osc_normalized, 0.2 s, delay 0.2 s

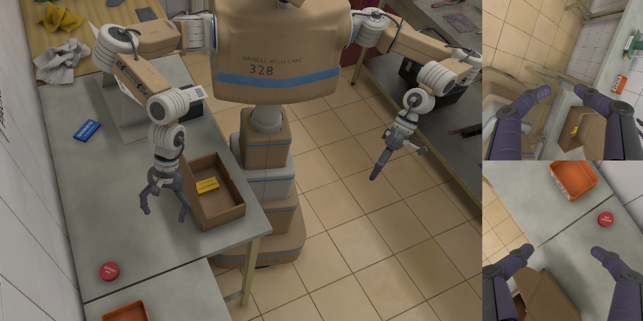R 506 -371 261, 37 -13 -92, -34 -94 -1, 77, tips 0 -47 146, 0 46 147. L 428 234 258, 42 -40 -82, 59 -57 58, 30, tips 0 23 146, 0 -23 146. Base. Camera 1036 -273 1189, -59 11 -80, 12 99 5

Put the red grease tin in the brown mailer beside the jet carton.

[0.047, -0.191, -0.215, -0.004, -0.006, -0.015, -0.23, 0.000, 0.000, 0.000, 0.000, 0.000, 0.000, 0.000, -0.002, 0.000, 0.000, 0.000, 0.000, 0.51, 0.000, 0.000, 0.000, 0.000, 0.000, 0.000, 0.000, 0.000, 0.000]
